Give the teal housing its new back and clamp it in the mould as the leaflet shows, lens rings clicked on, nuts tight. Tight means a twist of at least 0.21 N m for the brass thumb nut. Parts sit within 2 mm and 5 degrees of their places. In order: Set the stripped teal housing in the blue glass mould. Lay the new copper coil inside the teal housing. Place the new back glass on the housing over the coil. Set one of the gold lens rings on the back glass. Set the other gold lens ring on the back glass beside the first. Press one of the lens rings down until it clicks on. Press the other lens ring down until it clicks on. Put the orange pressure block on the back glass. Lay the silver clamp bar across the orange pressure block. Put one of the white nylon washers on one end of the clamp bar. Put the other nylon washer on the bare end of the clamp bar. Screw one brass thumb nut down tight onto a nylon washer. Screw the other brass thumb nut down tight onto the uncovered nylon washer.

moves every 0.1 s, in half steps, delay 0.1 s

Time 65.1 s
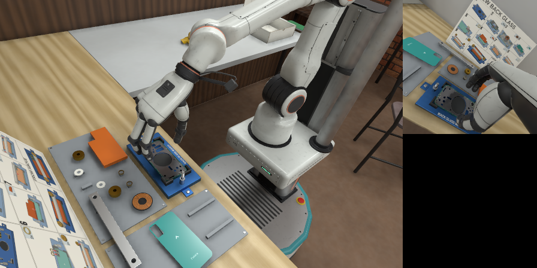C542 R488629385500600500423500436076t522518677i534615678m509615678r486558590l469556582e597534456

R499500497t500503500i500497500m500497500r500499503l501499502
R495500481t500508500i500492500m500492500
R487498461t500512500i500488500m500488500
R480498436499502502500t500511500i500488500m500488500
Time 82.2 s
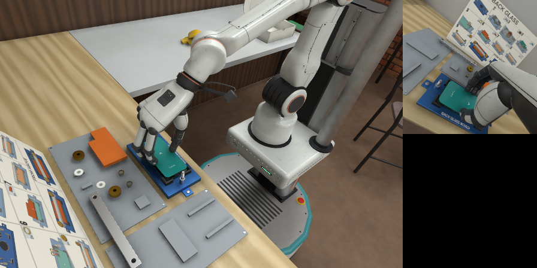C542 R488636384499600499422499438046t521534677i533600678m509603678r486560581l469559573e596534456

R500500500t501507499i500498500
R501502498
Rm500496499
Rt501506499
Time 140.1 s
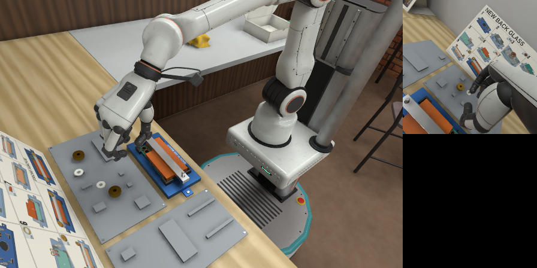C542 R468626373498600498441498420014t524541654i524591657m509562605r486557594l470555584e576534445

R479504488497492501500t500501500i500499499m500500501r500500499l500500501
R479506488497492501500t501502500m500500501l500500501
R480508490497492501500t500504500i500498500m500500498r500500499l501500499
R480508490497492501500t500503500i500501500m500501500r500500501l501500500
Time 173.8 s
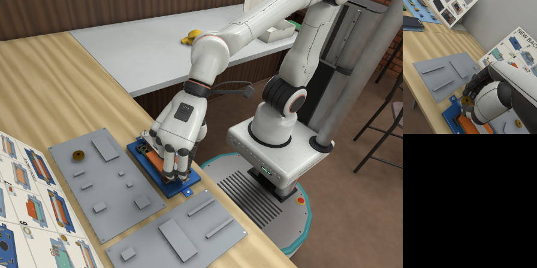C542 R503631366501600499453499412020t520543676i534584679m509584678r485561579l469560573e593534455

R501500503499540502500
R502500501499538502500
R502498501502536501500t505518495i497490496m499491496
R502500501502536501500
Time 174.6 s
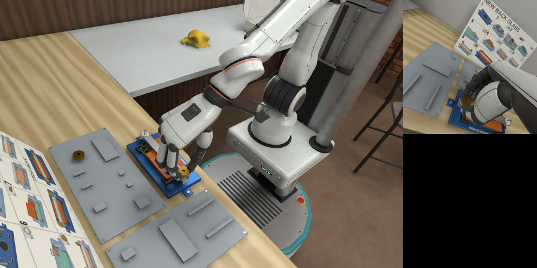C542 R503631366499600499414499449020t521543676i533585678m509583678r485561579l469560573e595534460

R500500500502550501500
R500498500502556501500
R502500501502572501500
R502500501502590501500
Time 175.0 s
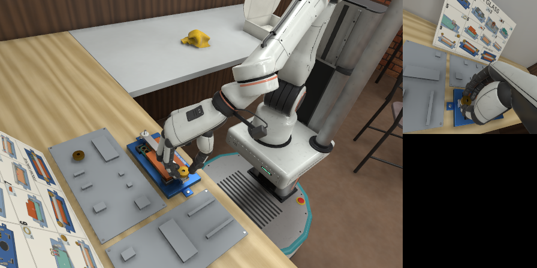C542 R503631366499600499401499488020t522543676i533585678m509583678r485561579l469560573e590533457

R502498501503600499500
R502498501504604500500
R503498499504606500500
R503498499503606499500
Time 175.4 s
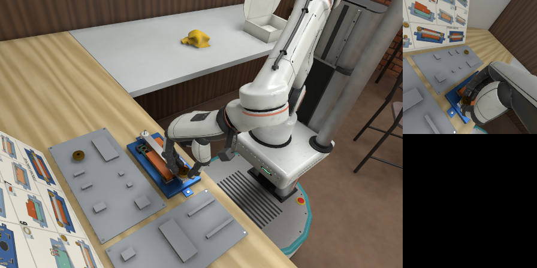C542 R503631367498600500418499557020t522542677i533585678m509583678r485561579l469560573e580534439

R503498499501608496500
R503498499501610496500
R502500501501610498500
R502500501501610498500
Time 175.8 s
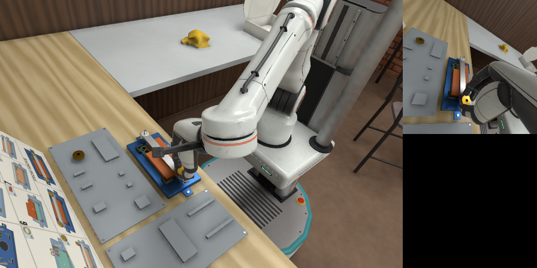C542 R504631366499600501484498599020t522543677i533585678m509583678r485561579l469560573e567541419

R502500501499610497500t501518495m499493497
R502500501499608497500
R502500501499606497500
R502500501499598497500
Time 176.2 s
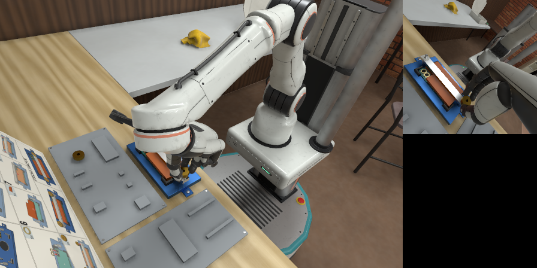C542 R504631366500600502562499579020t522542676i533585678m508583678r485561579l469560573e554548412

R501500503496586499500
R501500503496574499500
R501498503496552499500
hold
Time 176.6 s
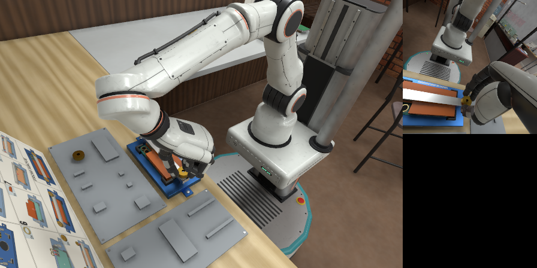C542 R504631366501600502597499525020t520542676i533584678m508583678r485561579l469560573e549548418

hold
R502500501498500499500
hold
hold
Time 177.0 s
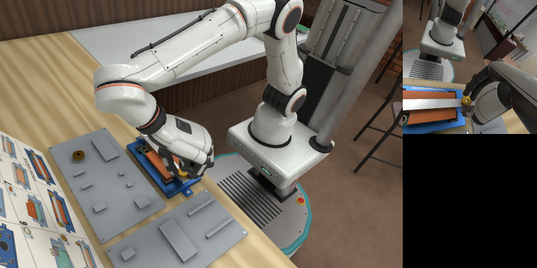C542 R504631366502600501599498515020t520542676i533584678m508583678r485561579l469560573e549547419

Rt502509498i499495499m500497499
R500498500498494499500t499500500i500499500m500499500
R502498501498474499500t500499500i500501500m500501500
R502498501500452500500t500499500i500501500m500502500
R502498501499430502500t500499500i500502500m500503500
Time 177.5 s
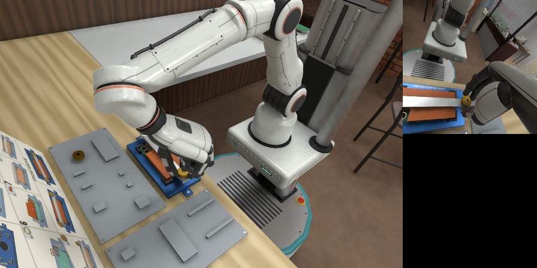C542 R504631366502600500598498520022t520541677i534585679m508583678r485561579l469560573e549548418

R502500501501412503500t500498500i500502500m500503500
R504498501502402501500t500497500i500503499m500503500
R504498501504396501500t500498500i500503500m500503500r500499501l500499501
R502498501504390501500t500501500i500503500m500505500r500498506l501497504
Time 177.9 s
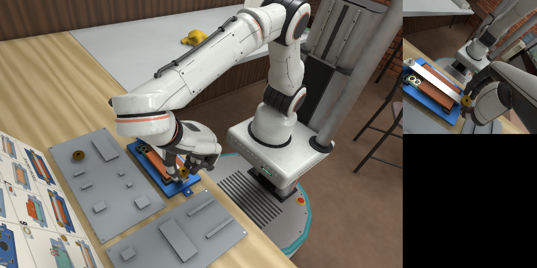C542 R504631366502600499566499575028t520538677i534588678m508587678r485561579l469560573e553548413

R502498501504390501500t501503500i500502500m501504500r500498505l502495506
R499496502502390501500r500498509l501499505
R499496504501390503500l500499503
R499496504501392503500r500499507l500500502
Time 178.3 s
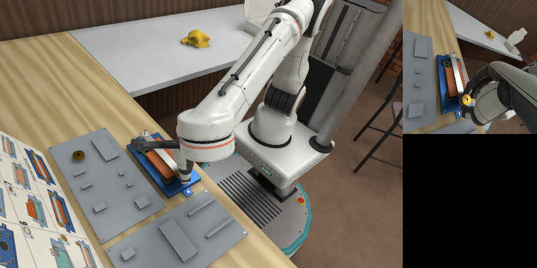C542 R504631366501600501490499599030t521540677i534591678m509592678r486558586l470556578e565542417

R499496502499390502500r500500503l501500502
R499496502497394501500r500500503l501500502
R499496502497396501500l501500502
R499496502497396501500l500500503
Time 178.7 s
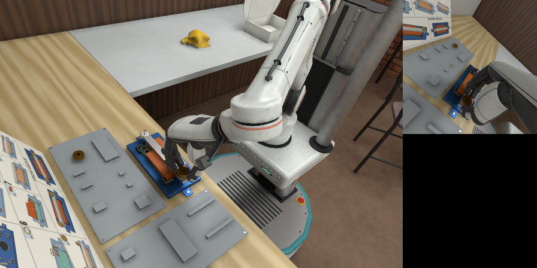C542 R504632366500600502421499561030t521541677i534592678m509592678r486557592l469556581e578535436

R499496502497398503500
R501496503495410502500l501500502
R501496503495430502500
R499496502497444501500
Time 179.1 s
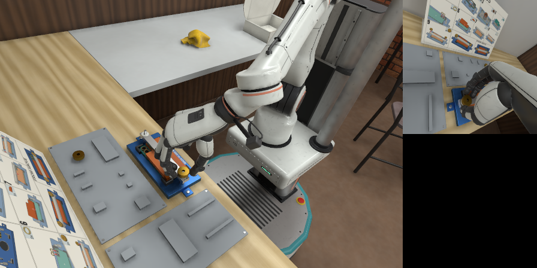C542 R503632366500600501400500499030t521540677i534592678m509592678r486557594l469556584e589533455

R499496502497452501500
R499496502496454500500
R499496502496456500500
R497496501497460501500
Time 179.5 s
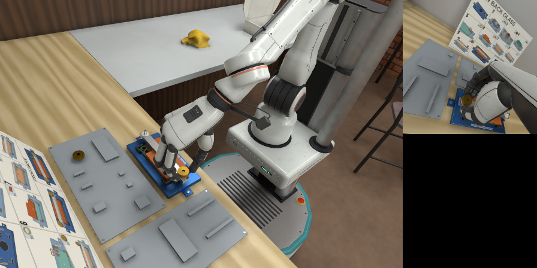C542 R504632366500600500411500454030t521540677i534592678m509592678r486557594l470556584e594534460

R497496501497464501500
R499498502497464501500
R499498502498464499500
R497498501498464499500
